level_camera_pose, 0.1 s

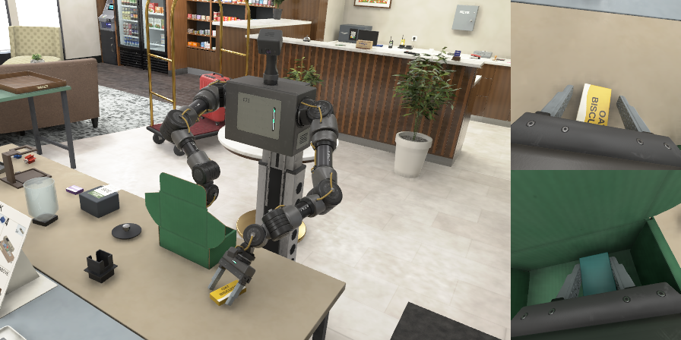R -226 873 1299, -37 74 -56, -83 0 55, 49. L -62 882 1041, -49 75 -44, -67 0 75, 80. Base. Camera 904, 2 40 92, 100 -5 0
R444718575463574444417500555049 L484720510451575456433500575080 B500500500

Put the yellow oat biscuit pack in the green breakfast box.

R444719575463574444417500555038 L484721510451575456433500574080
